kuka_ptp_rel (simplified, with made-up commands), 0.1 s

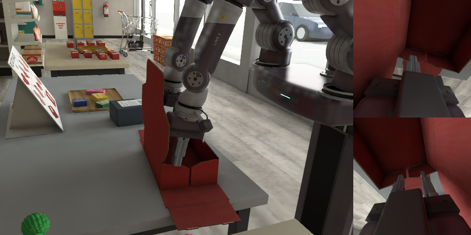R joints -10 34 30 97 -4 12 -72, 456 -125 85, 13 1 -99, 99 -6 13, 45. L joints -10 36 27 96 -12 10 -66, 475 123 86, 18 1 -98, -98 -3 -18, 0. Torso joints 755. Base. Camera 659 834 472, -23 -91 -34, -97 23 4

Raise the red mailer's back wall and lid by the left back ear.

R: PTP_REL {A1 0.01, A2 0.54, A3 0.07, A4 -0.41, A5 -0.02, A6 -0.17, A7 0.02}
R: GRIP(45.8)
L: PTP_REL {A1 0.01, A2 0.11, A3 -0.06, A4 -0.10, A5 0.08, A6 0.08, A7 -0.09}
L: GRIP(0.2)
